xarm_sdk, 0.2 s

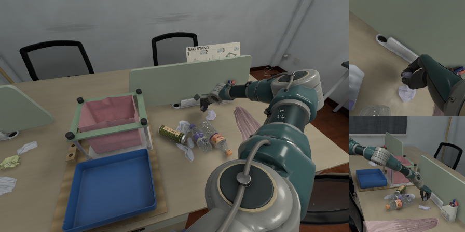R 395 -684 802, 1 0 -100, 77 -64 1, 0, tips 15 37 125, 24 49 125, 6 48 126, -10 40 61, -21 40 56. Base. Head -50 45. Camera 104 -69 1407, 45 -54 -71, -76 -64 0
arm.set_servo_cartesian([395.2, -683.6, 801.6, 179.7, -0.1, 50.3])
arm.set_gripper_position(0)
arm.move_thumb(14.6, 36.8, 124.7)
arm.move_index(23.6, 49.2, 125.4)
arm.move_middle(6.0, 48.4, 125.6)
arm.move_ring(-9.9, 40.1, 61.5)
arm.move_little(-21.3, 39.8, 55.7)
base.move(0.0, 0.0, 0.0)
head.move(-49.9, 45.0)

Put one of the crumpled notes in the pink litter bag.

arm.set_servo_cartesian([406.5, -662.2, 849.1, 179.7, -0.2, 50.3])
arm.move_thumb(15.9, 44.3, 122.6)
arm.move_index(22.8, 46.6, 124.6)
arm.move_middle(5.7, 44.9, 123.9)
arm.move_ring(-9.9, 41.1, 60.0)
arm.move_little(-20.6, 40.3, 55.1)
head.move(-49.8, 45.0)
